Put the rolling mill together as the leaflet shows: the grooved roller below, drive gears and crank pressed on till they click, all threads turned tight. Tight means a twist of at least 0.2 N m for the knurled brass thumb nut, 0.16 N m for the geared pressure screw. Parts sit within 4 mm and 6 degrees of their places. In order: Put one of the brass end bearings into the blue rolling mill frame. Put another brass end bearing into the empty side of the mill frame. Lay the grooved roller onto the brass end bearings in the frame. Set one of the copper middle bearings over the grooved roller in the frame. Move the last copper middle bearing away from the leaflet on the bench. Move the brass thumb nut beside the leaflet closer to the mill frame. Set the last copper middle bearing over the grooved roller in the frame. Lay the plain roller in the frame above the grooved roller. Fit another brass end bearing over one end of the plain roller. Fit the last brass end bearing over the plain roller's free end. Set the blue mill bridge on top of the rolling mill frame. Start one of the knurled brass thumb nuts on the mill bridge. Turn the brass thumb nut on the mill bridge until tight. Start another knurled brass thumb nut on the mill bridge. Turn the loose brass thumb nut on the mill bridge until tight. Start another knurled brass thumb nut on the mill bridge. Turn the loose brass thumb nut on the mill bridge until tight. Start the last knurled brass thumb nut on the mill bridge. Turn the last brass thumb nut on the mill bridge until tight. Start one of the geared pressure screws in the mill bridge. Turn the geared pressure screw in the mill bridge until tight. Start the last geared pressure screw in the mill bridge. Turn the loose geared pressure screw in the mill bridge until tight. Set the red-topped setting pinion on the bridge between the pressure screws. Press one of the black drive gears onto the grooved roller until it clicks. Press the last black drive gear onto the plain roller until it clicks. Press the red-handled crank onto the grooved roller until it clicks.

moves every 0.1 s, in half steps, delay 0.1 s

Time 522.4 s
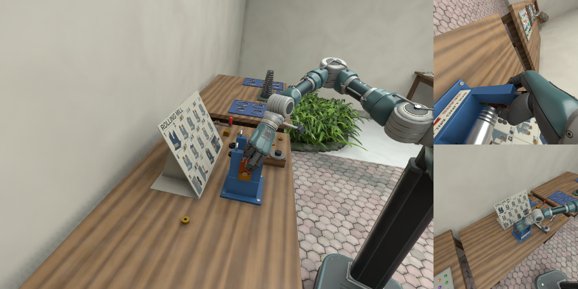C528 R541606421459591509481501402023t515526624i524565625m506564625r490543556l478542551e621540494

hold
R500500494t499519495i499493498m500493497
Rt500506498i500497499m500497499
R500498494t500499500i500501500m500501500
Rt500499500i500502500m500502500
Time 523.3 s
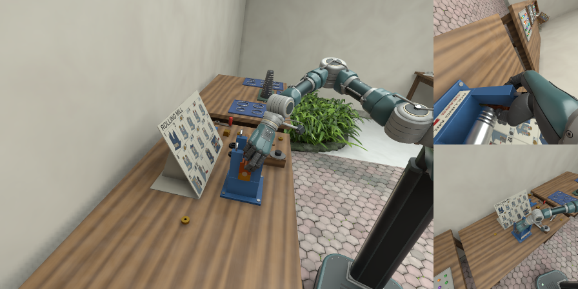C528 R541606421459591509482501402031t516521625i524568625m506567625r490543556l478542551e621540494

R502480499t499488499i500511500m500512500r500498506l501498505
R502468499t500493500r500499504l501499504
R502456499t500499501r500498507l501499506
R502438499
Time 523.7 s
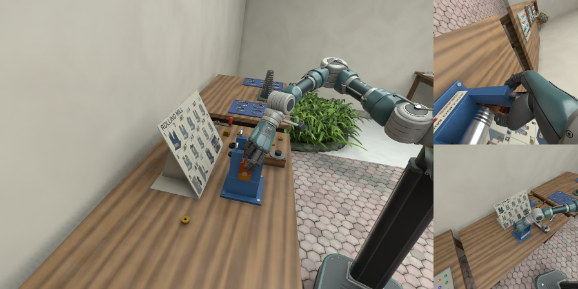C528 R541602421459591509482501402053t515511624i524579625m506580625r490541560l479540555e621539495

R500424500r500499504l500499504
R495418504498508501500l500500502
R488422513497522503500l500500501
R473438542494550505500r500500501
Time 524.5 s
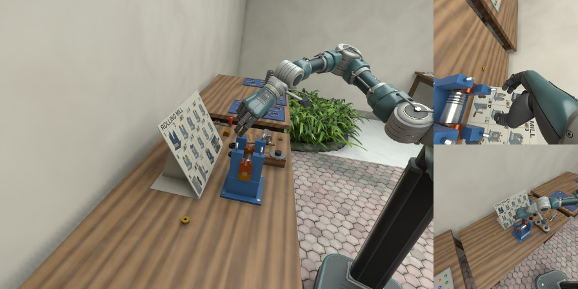C528 R533578435462589524439495421052t515513625i524580625m506581625r491540566l479539559e629526493

R460492606491594514500
R468498610492594515500
R477502613493594514500
R487510615492596512500
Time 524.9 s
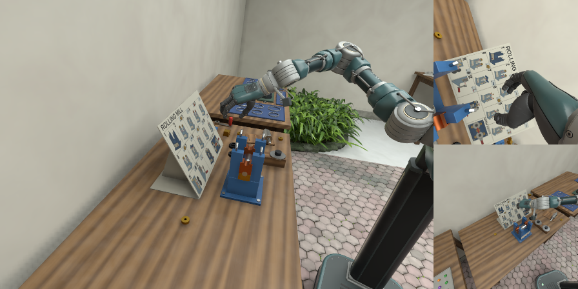C528 R524575460476588540403481484052t515513625i524580625m506581625r491540566l479539559e627525492

R497516615491596514500
R508524615492596512500
R519528613492594512500
R529536610492594512500
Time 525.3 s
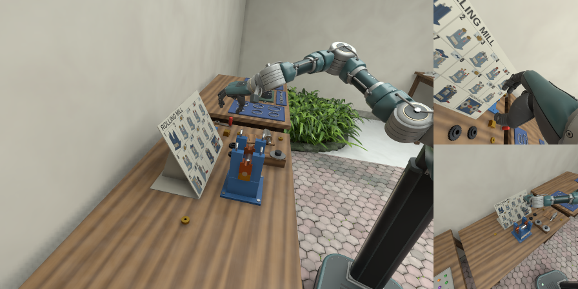C528 R524578481494590543412474541052t515513625i524580625m506581625r491540566l479539559e621526490

R541540605492596512500
R550544600492596512500e464518486
R559548595492596512500
R569550588492594512500
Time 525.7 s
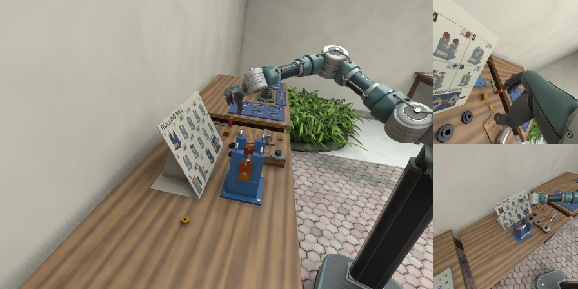C528 R532585502511593535459473587052t515513625i524580625m506581625r491540566l479539559e615529488

R575554580489594512500
R580556573489594512500
R583556568491596511500e479526494
R588558561491594511500e479514492
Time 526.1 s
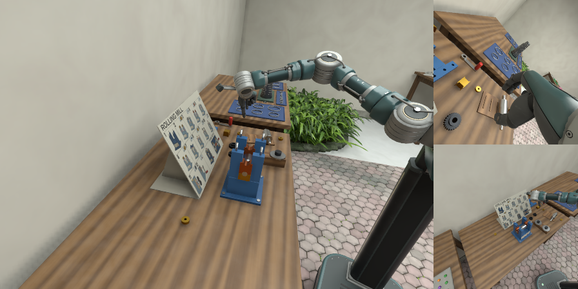C528 R546596519520597517524479595052t515513625i524580625m506581625r491540566l479539559e612535489

R590556557491594514500e486518496
R592556550492594515500e498540510
R593558546491592514500
R591558537491588514500
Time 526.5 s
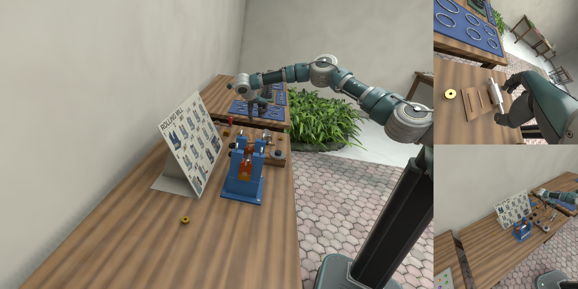C528 R564609530516599497580489560052t515513625i524580625m506581625r491540566l479539559e612539489

R584556530491580511500
R568548517494564508500
R548538509495546507500
R524520500497526503500
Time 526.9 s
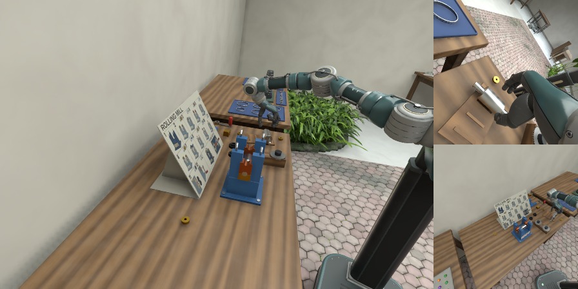C528 R580620537503599486600499508052t515513625i524580625m506581625r491540566l479539559e618550495

R510506496
hold
hold
R499514496501500502500
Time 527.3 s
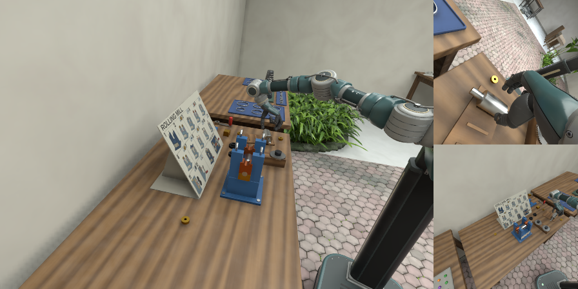C528 R583623537500599484600500496052t515513625i524580625m506581625r491540566l479539559e620553496

R496532493
R495540491
R498536494
R500532494
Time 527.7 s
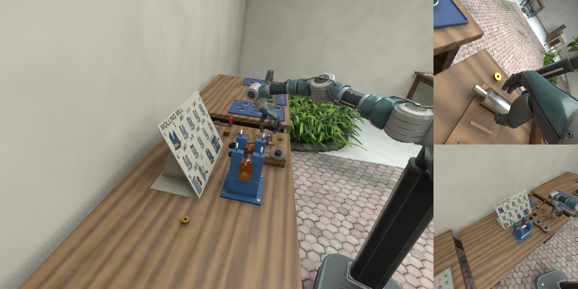C528 R582629537499599484600500496052t515513625i524580625m506581625r491540566l479539559e618556495

R502526496
R502514496
R502504496
hold
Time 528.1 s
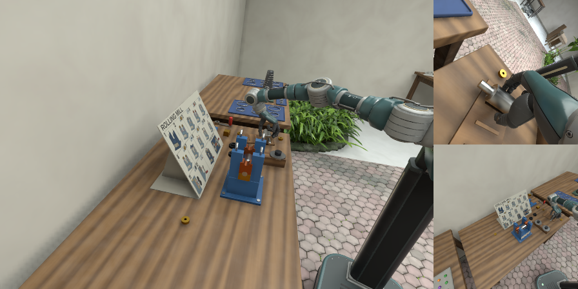C528 R581634537499599484600500496052t515513625i524580625m506581625r491540566l479539559e617560495

hold
hold
R503498495
R506498495
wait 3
